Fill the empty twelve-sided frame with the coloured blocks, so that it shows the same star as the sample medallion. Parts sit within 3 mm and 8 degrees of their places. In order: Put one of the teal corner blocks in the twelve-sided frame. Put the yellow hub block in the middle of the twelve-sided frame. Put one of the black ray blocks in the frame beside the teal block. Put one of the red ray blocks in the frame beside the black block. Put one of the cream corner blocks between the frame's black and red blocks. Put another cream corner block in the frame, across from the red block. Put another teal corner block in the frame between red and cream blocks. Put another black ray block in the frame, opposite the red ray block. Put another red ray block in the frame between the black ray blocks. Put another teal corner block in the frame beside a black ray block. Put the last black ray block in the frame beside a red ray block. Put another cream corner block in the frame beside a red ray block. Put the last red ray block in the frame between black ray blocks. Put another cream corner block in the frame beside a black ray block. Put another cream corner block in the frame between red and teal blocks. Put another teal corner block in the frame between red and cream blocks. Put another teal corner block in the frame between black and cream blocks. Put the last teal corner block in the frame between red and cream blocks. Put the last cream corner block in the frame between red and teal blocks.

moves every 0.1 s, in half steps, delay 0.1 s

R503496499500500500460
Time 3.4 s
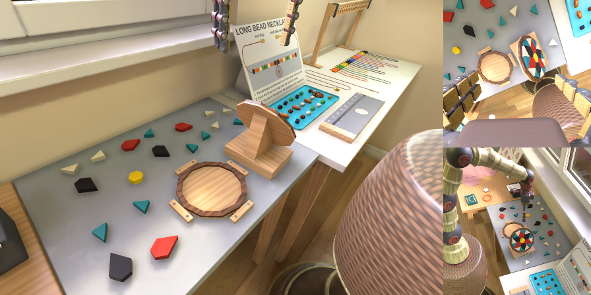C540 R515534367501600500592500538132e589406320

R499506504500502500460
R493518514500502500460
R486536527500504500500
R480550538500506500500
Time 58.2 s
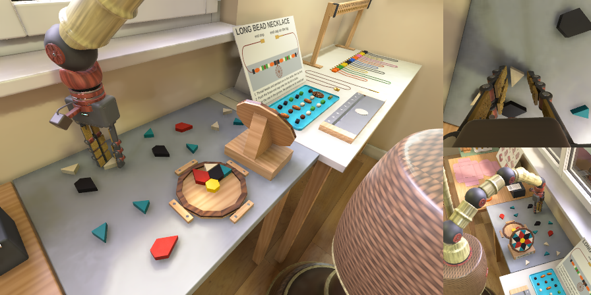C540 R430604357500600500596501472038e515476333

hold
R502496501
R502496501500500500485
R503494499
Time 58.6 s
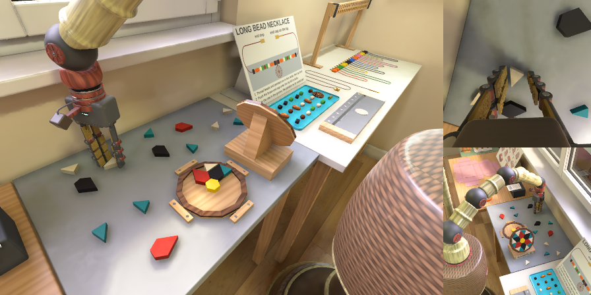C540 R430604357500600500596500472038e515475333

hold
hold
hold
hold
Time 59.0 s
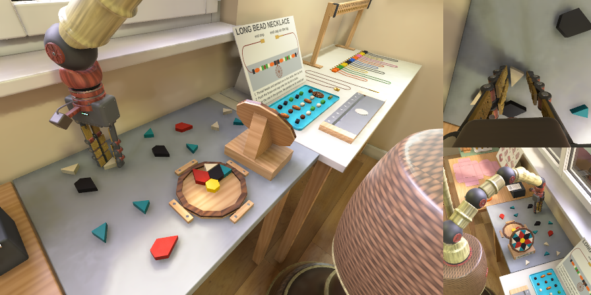C540 R430604357500600500596500472033e515475333

hold
hold
hold
hold
R503482499
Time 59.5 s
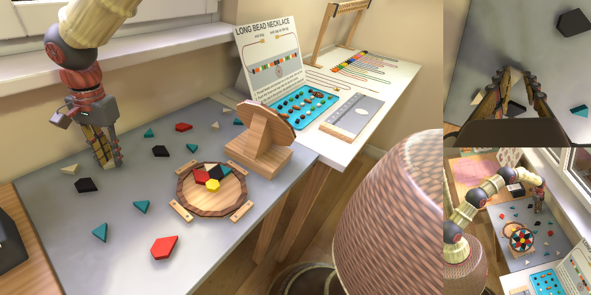C540 R430604357500600500596500472026e515475333

R504470499
R511468498
R526478492500496500500
R545482486500492500500
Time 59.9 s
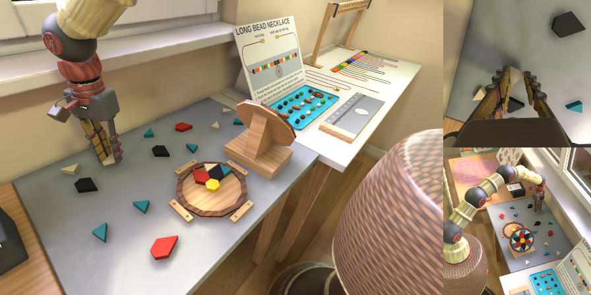C540 R431599357500600500596501472026e516472333

R565484478500488500500
R581488474500484500500
R588492472501484498500
R593496471499484497500
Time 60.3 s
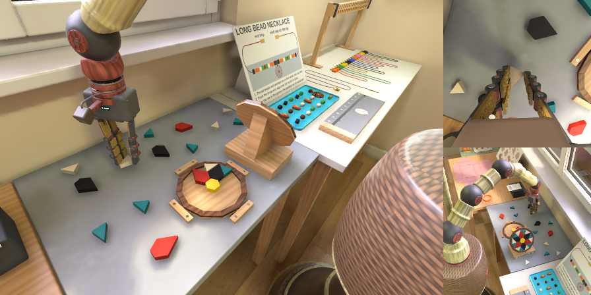C540 R445597353499600500598501482026e522460331

R595498472499482497500
R599496471501480498500
R601494468501480498500
R601494468498480499500
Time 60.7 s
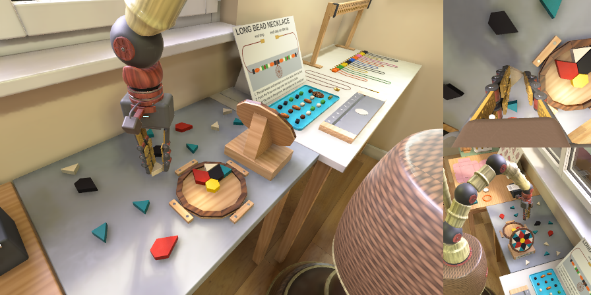C540 R466597347499600501600501496026e531449328

R601494468498480499500
R600494470501482498500
R597496471501482498500
R595498472499482497500
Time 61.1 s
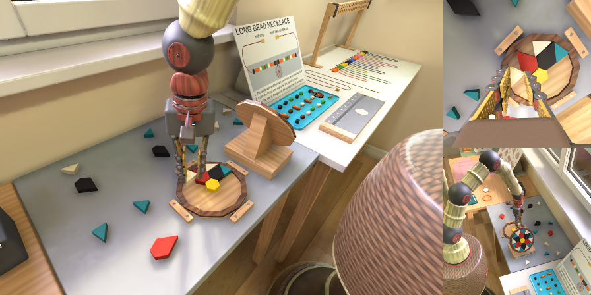C540 R487597340499600500600501510026e540439325

R590496473499482497500
R581496476501484498500
R571496479501486498500
R553496483501490498500
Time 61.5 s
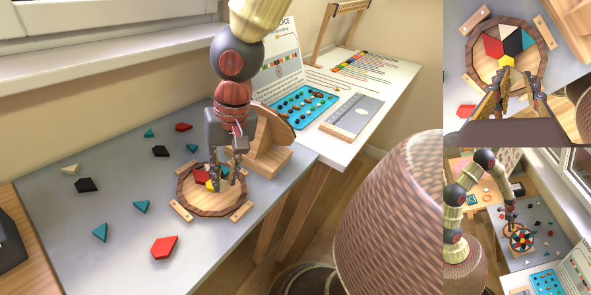C540 R505597335499600500597500522026e548433323

R536498487498492499500
R519498494
hold
R503496499
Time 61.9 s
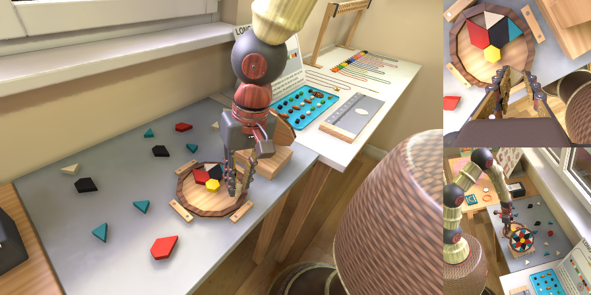C540 R512597333499600500596501527026e552431322

hold
R503498499
R502508501
R501520503
R501522503
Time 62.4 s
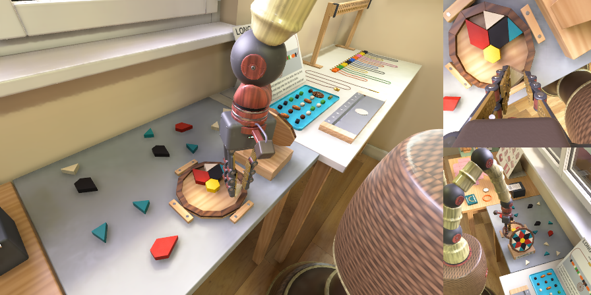C540 R511598333500600500596500527026e551432322

R502516501
R503510499
R505506498
R505500498
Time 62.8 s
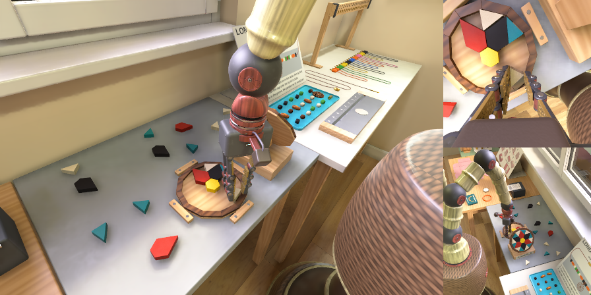C540 R511602333500600499596500527026e548435323

hold
hold
hold
R503498499502502501505
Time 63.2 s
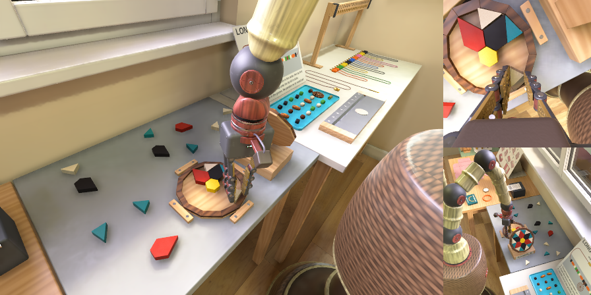C540 R512602333500600500596500527026e548435323

hold
R503498499500500500500
hold
hold
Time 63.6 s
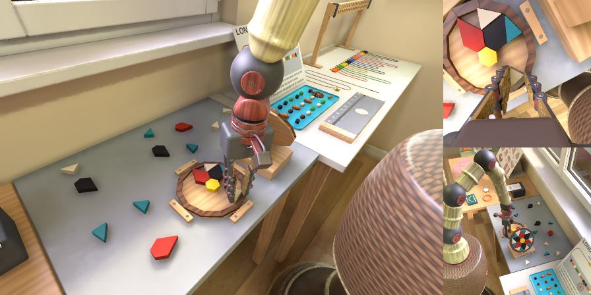C540 R512603333500600500596500526029e548435323

hold
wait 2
R503484499500500500508
R501472503500498500500
R490462516500496500500
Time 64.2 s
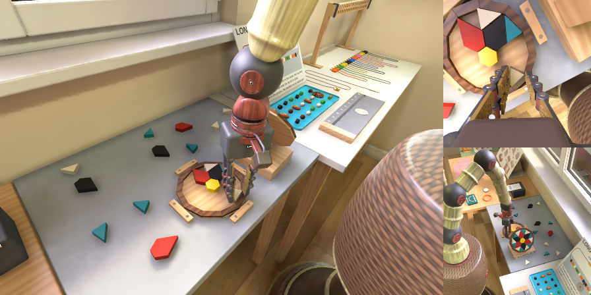C540 R512602333500600500596500526031e548435323

R477462534500492500500
R459472562500488500500
R448486581500484500500
R443494590500480500500
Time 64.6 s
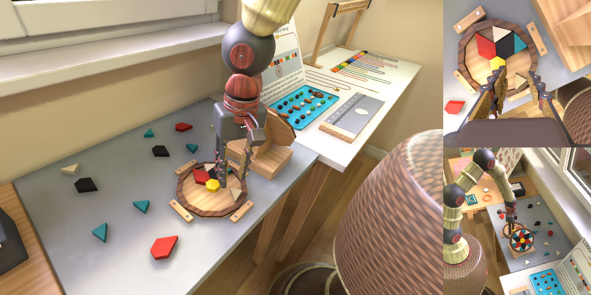C540 R507595340500600500595500532039e551432326

R440498591502478501500
R440498591502478501500
R443498588502480501500
R449498579502482501500
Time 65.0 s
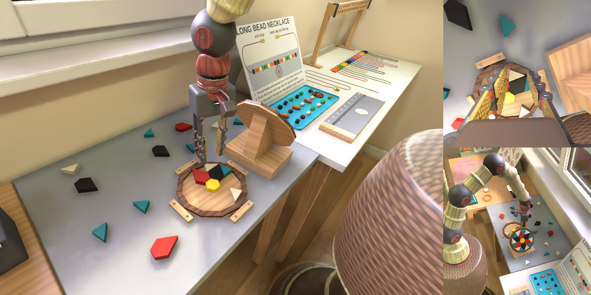C540 R493595360500600499589500546039e546438336

R457500568504482501500
R471498547503484503500
R484496526501490503500
R494496511
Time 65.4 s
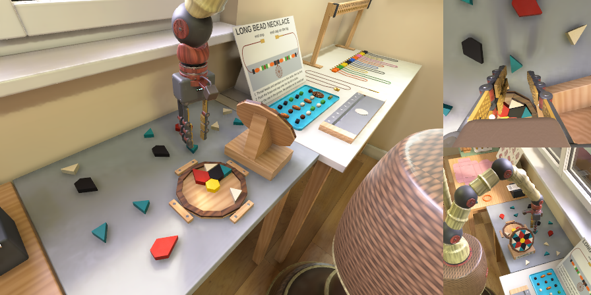C540 R483596375500600499582500558039e542444344

R499496502502498501500
hold
hold
R502508501
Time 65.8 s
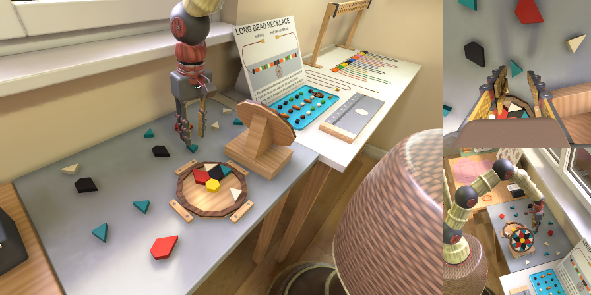C540 R482595376500600500580500560039e542445344

R502520501
R503528499
R501528498
R503522499
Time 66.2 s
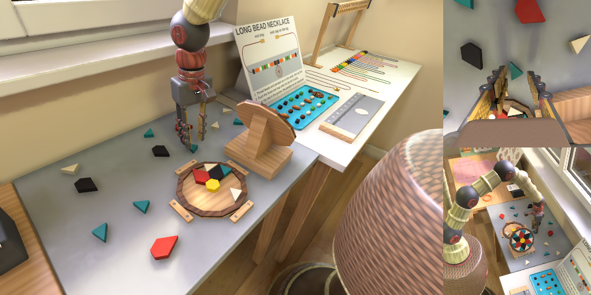C540 R482600377500600500580500560039e540448345

R503514499
R503502499
hold
hold
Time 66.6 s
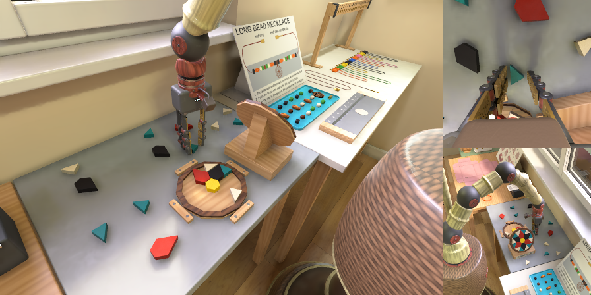C540 R482604376500600500580500559039e538450346

hold
R502496501500500500485
hold
hold
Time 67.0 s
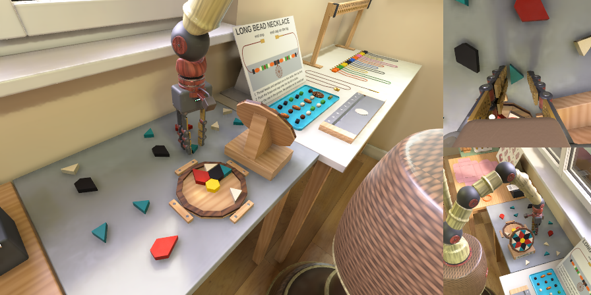C540 R482604376500600500580500560039e538450346

hold
hold
hold
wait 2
R503484499
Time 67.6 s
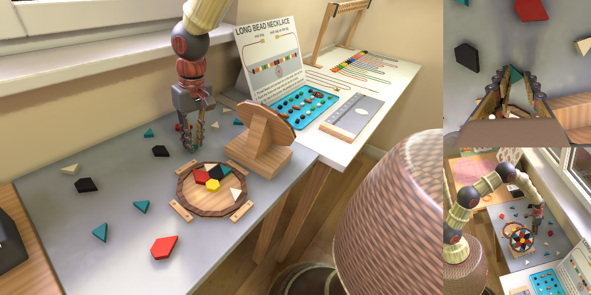C540 R482604376500600500580500559026e538450346

R503470497500498500500
R502464494500492500500
R506472489500484500500
R510478478500474500500
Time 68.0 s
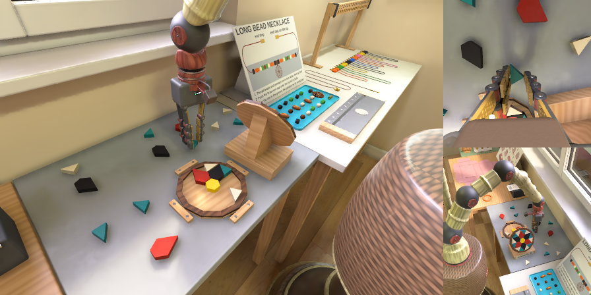C540 R482599376500600500578500563026e540447345

R512480466500468500500
R514486454500466500500
R516492448500464500500
R519498445500462500500
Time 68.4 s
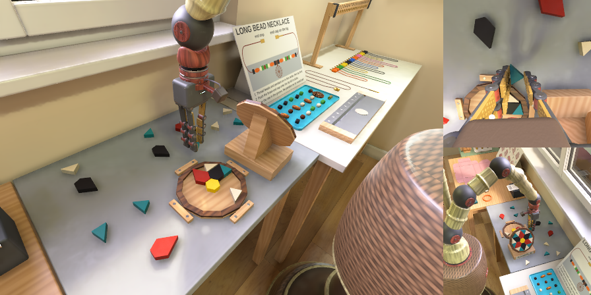C540 R485596368500600500561500579026e542443341

R519500447500462500500
R517502453500464500500
R512498460500466500500
R511498470498472499500
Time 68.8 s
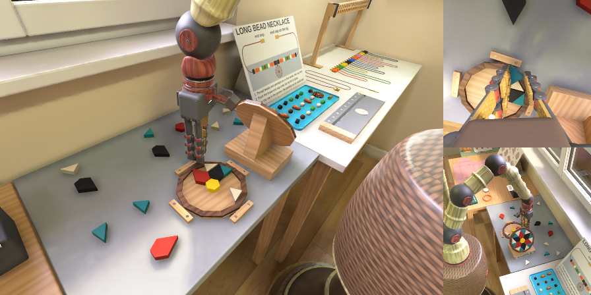C540 R488596358500600501537500593026e543440335

R509498482498480499500
R505498491500490500500
hold
hold
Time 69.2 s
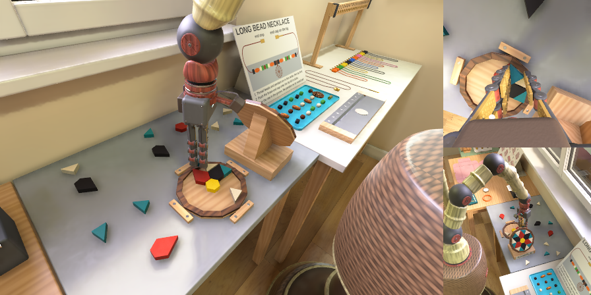C540 R489597354500600500525500597026e543440333

hold
R502504501
R502512501500498500500
R503514499
R503508497
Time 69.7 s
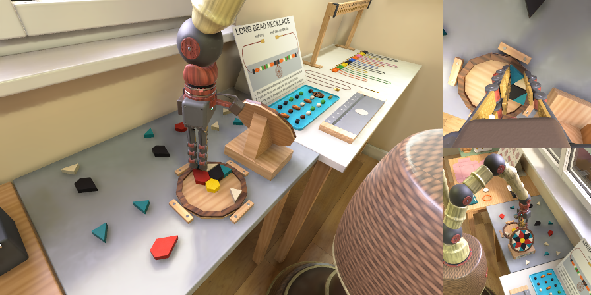C540 R489599354500600500524500597026e542441333

R508502494
R510500495
R508502496
hold
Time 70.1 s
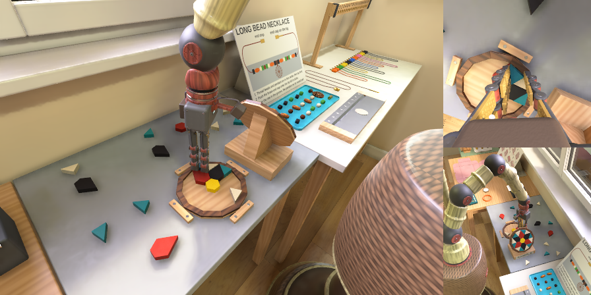C540 R490600354500600500524500597026e542442333

R502500501
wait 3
R503496499500500500505
hold
hold
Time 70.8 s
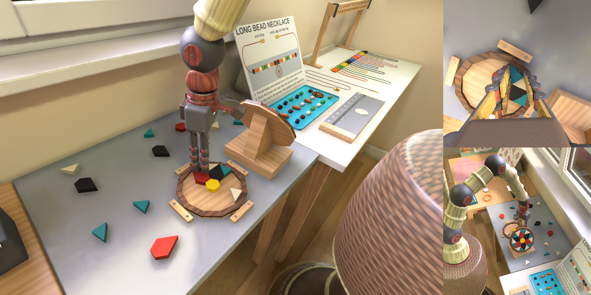C540 R490601354500600500524500597026e542442333

hold
hold
hold
hold
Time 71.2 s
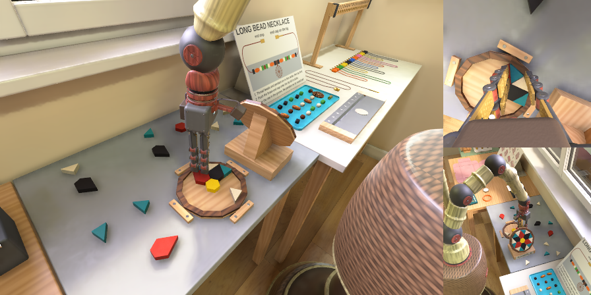C540 R490601354500600500524500597031e542442333

hold
R503484499500500500518
R500474500
R487468506499496502500
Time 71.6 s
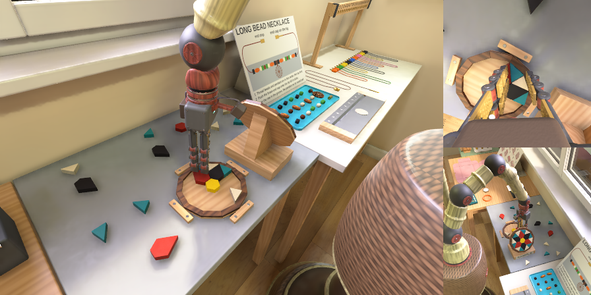C540 R490599354500600500524500597037e542441333

R471470517500492500500
R447478530500490500500
R428490540500486500500
R418498547500484500500
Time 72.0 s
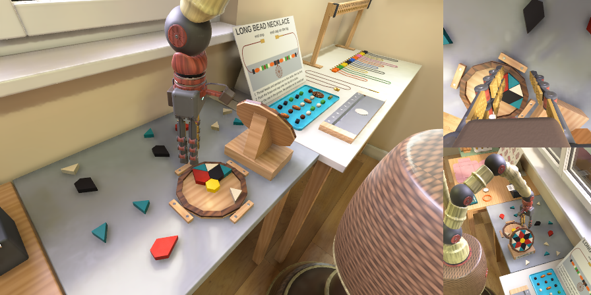C540 R481595358500600500518500598049e542441334

R417500549500484500500
R425500544501484503500
R437498535501484503500
R455496524501486503500
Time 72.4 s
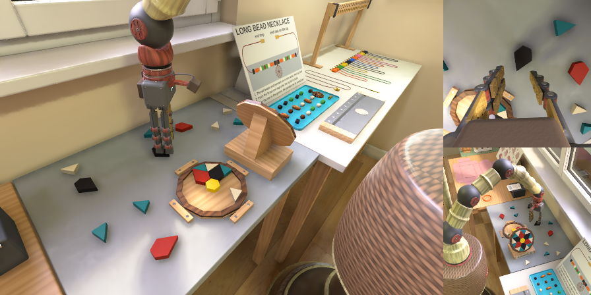C540 R464596368500600499506500600049e533451339

R473496516501490503500
R491498507
hold
R503496499
